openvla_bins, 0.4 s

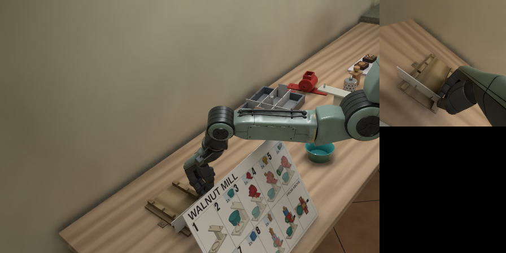R 51 195 1145, 29 89 36, -67 -7 74, 0, tips 18 47 149, 27 63 148, 5 62 146, -13 49 80. Base. Camera 1692, -9 -83 -54

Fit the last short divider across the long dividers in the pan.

136 95 124 130 134 135 0 128 128 128 128 128 128 128 128 128 128 128 128 128 128 128
